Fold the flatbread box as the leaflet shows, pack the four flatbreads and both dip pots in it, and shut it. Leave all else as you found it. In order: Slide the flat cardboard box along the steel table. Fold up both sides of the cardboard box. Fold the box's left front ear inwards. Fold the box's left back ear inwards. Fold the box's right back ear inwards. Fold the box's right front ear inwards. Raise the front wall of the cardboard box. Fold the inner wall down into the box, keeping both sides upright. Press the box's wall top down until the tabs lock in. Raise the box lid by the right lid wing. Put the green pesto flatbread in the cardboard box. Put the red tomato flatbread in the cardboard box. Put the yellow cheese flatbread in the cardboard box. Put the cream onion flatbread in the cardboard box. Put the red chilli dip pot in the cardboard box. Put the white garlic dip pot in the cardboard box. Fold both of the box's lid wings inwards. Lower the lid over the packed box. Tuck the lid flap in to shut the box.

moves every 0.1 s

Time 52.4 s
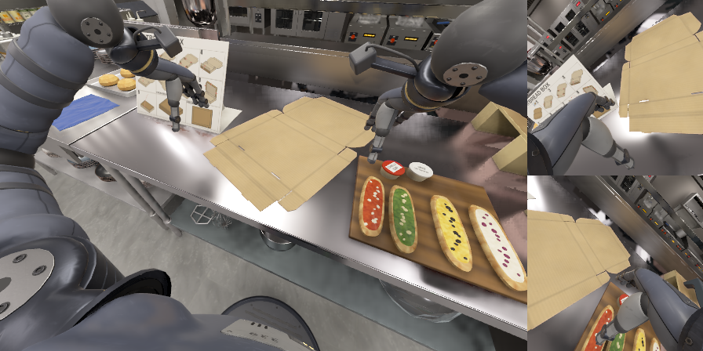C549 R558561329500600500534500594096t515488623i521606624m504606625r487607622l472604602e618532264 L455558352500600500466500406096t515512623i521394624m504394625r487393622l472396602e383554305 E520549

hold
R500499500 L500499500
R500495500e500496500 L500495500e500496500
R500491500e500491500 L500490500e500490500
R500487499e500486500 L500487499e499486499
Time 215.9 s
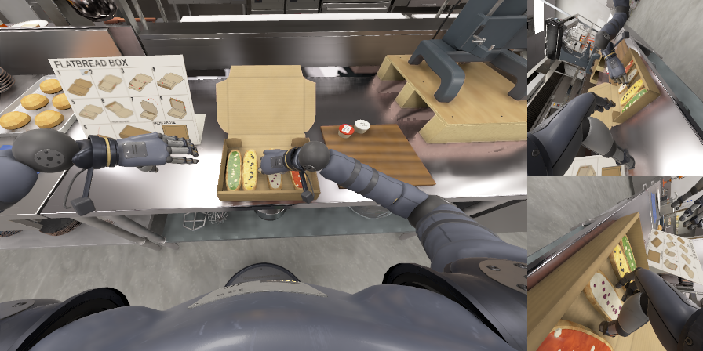C557 R508629341512582555401516498048t515504624i514590625m506543574r490540565l479539559e599602288 L439598323507589545403517481096t515512623i521399626m504394626r487393621l472396602e362565239 E496557

R495495501499500479500t501509500i502490500m500500497r500500499l500501498
R498497501499500484500t500501500i502499500m500500501r500500501l501500500
R506499500499500491500t500497500m500500501l500500501
R513500500i501505500
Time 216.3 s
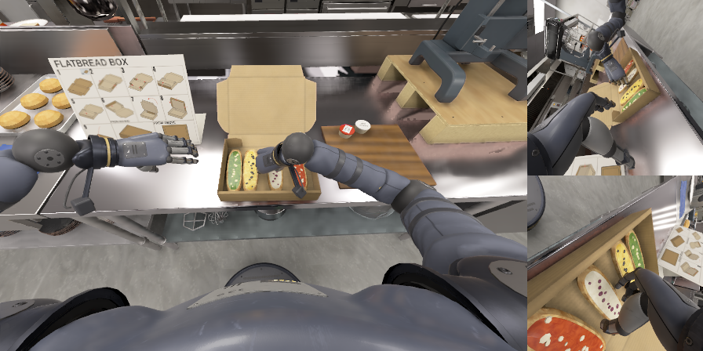C557 R509627341528579555406534498045t515506624i514589625m506543574r490540566l479539560e591600297 L439599323508589545403518481096t515512623i521399626m504394626r487393621l472396602e362565238 E496557

R520502500i502503501
R522502500
R522503501i503498501
R519503501
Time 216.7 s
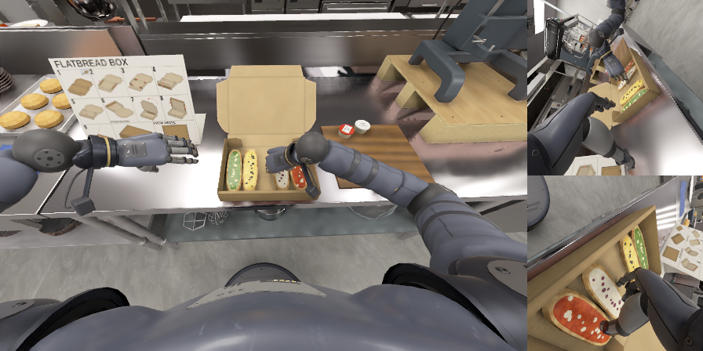C557 R516627342527579555406534498048t515505624i514593625m506544574r490540566l478539560e598598294 L439599323508589545403518481096t515512623i521399626m504394626r487393621l472396602e362565238 E496557

R513502501i503494501
R507499501i503494501
R502492500i503494501
R499484500i501496500
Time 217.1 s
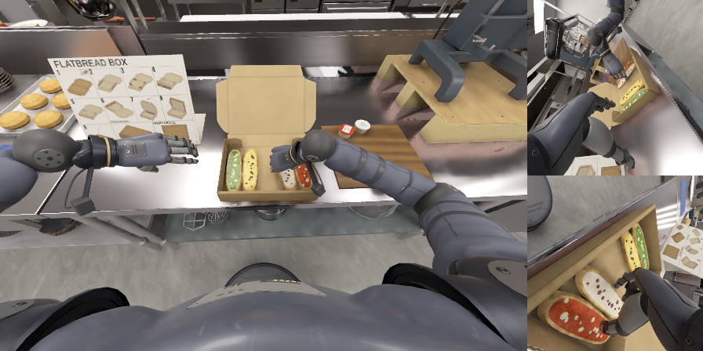C557 R519624341528579554406534498045t515505624i517587626m506544574r490540566l478539560e600596293 L439599323507589544403517481096t515512623i521399626m504394626r487393621l472396602e362565238 E496557

R499479500i499500499
R502478501i498502499
R509477503500501500500
R516478507499503501500
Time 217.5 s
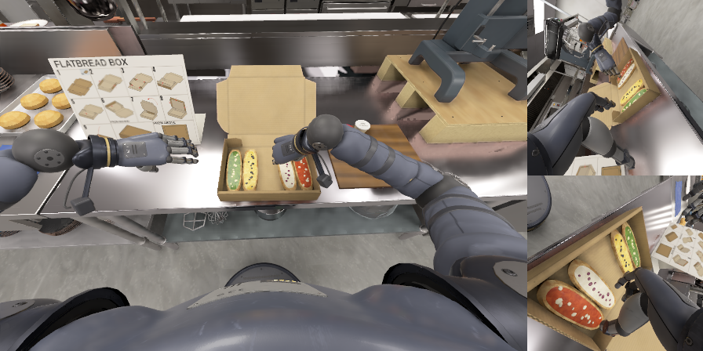C557 R521616342528579554406535498046t515505624i515588625m506544574r490540566l478539560e601592296 L439599323507589545403518481096t515512623i521399626m504394626r487393621l472396602e362565238 E496557

R524485516497507502500
R531494524494512503500
R537498530491519505500
R539498532489525508500
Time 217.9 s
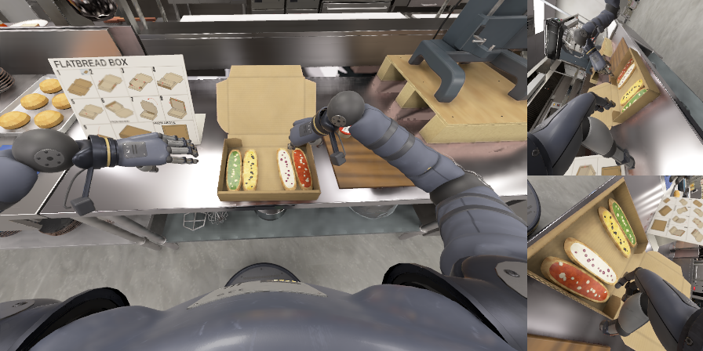C557 R534612351533585541406530513046t515505624i515588625m506544574r490540566l478539560e606588294 L439599323507589545403518481096t515512623i521399626m504394626r487393621l472396602e362565238 E496557

R536499530489528510500
R533499526489528511500
R530499523490528512500
R529499522491528513500
